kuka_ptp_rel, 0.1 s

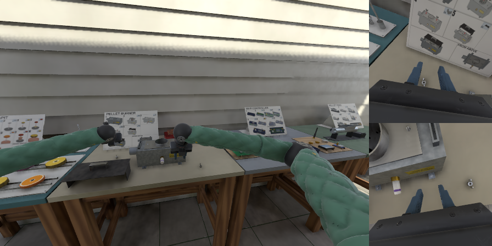R joints 85 42 -79 116 -115 91 72, 768 -109 88, 44 0 -90, 0 -100 0, 40. L joints 91 49 -90 99 -137 67 69, 978 299 115, 77 13 -62, 17 -99 0, 40. Torso joints 569. Base. Camera 156 -17 492, 93 -18 -31, -19 -98 0

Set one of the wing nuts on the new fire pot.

R: PTP_REL {A1 -0.48, A2 1.49, A3 0.58, A4 -1.75, A5 4.35, A6 1.11, A7 -3.04}
